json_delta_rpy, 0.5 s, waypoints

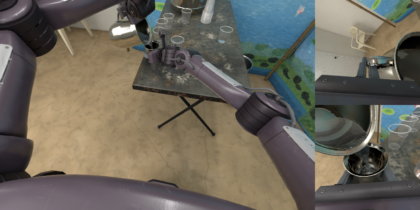R 752 169 42, 68 58 -45, 65 -76 0, 62. L 764 290 233, 71 62 -34, -6 -43 -90, 5. Camera 130 16 488, 56 11 -82, 19 -98 0

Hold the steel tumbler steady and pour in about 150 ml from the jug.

{"right": {"position": {"x": -0.4, "y": -0.5, "z": 0.4}, "rotation": {"roll": 0.0, "pitch": 0.7, "yaw": -0.1}, "grip": 0.50}, "left": {"position": {"x": -0.9, "y": -3.2, "z": 4.2}, "rotation": {"roll": 1.5, "pitch": -0.2, "yaw": 0.0}, "grip": 0.00}}
